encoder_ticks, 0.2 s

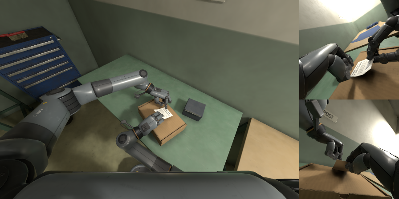R joints -1 -5 -57 79 -96 -115 114, 403 -51 134, 63 -60 -50, 7 -59 80, 0, tips 17 42 122, 24 54 124, 6 54 124, -13 49 121. L joints 61 35 -67 85 133 -55 -68, 471 -101 129, -27 -39 -88, 21 87 -45, 0, tips 24 -43 81, 23 -47 124, 6 -44 75, -13 -40 67. Torso joints 692. Base. Head 0 52. Camera 125 0 640, 61 0 -79, 0 -100 0
2037,1991,1397,2952,956,741,3349,0,17,42,122,24,54,124,6,54,124,-13,49,121,2746,2450,1286,3016,3556,1427,1279,0,24,-43,81,23,-47,124,6,-44,75,-13,-40,67,692,0,0,2048,2048,2640

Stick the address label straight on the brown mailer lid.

2033,1985,1396,2946,963,741,3360,0,19,51,119,24,48,122,6,51,122,-13,49,121,2742,2447,1277,3021,3554,1439,1276,0,24,-44,80,23,-47,124,6,-44,75,-13,-40,67,692,0,0,2048,2049,2640
